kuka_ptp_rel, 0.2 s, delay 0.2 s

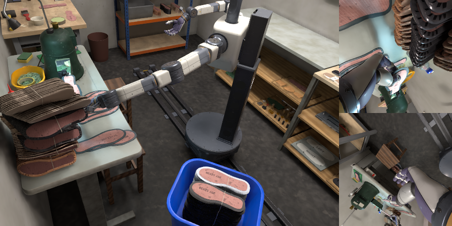R joints 95 69 -100 119 -85 30 -17, 554 -151 924, 51 86 2, 13 -5 -99, 47, tips 15 16 125, 21 78 126, 4 78 126, -12 78 121, -28 80 109. L joints 90 79 -114 27 -8 50 -89, 528 848 906, 99 -2 11, -12 -15 98, 0, tips 15 -38 125, 21 -53 126, 5 -51 124, -12 -48 122, -27 -49 109. Torso joints 547. Base. Camera -294 1535 1706, 31 -69 -65, -89 -46 6

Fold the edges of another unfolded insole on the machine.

; hold
